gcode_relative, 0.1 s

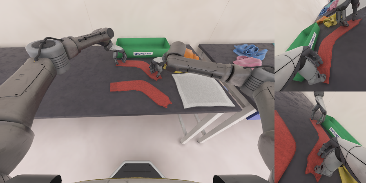R 703 -124 20, 0 0 -100, 84 54 0, 36, tips 14 25 134, 25 76 135, 6 76 135, -12 78 131. L 845 132 22, -1 -1 -100, -53 85 0, 35, tips 14 -25 134, 25 -76 136, 7 -76 136, -11 -77 131. Base. Head 0 49. Camera 135 0 481, 66 0 -75, 0 -100 0

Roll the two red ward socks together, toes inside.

T1 G91 G1 X0.1 Y0.8 Z-1.4
T2 G91 G1 X-0.8 Y0.0 Z-0.6 A0.0 B0.0 C0.0 S34.9
